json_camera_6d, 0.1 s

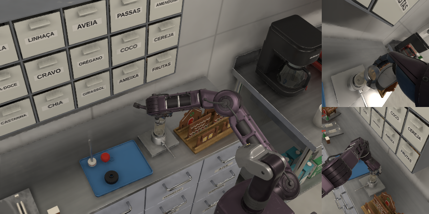R -1 48 1548, -7 67 74, 45 -64 63, 36, tips 11 14 104, 20 63 106, 5 62 106, -8 36 47, -18 35 43. Base. Camera 1322, 6 -68 -73
{"arm": {"position": [-0.001, 0.048, 1.548], "rotation": [-0.892, -0.373, 0.257, 0.447, -0.640, 0.625], "gripper": 0.036, "thumb": [0.011, 0.014, 0.104], "index": [0.020, 0.063, 0.106], "middle": [0.005, 0.062, 0.106], "ring": [-0.008, 0.036, 0.047], "little": [-0.018, 0.035, 0.043]}, "base": [0.000, 0.000, 0.000]}

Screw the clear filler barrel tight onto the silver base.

{"arm": {"position": [-0.004, 0.047, 1.548], "rotation": [-0.961, -0.239, 0.139, 0.269, -0.694, 0.668], "gripper": 0.041, "thumb": [0.011, 0.010, 0.104], "index": [0.020, 0.066, 0.105], "middle": [0.006, 0.065, 0.105], "ring": [-0.008, 0.035, 0.047], "little": [-0.018, 0.034, 0.043]}, "base": [0.000, 0.000, 0.000]}
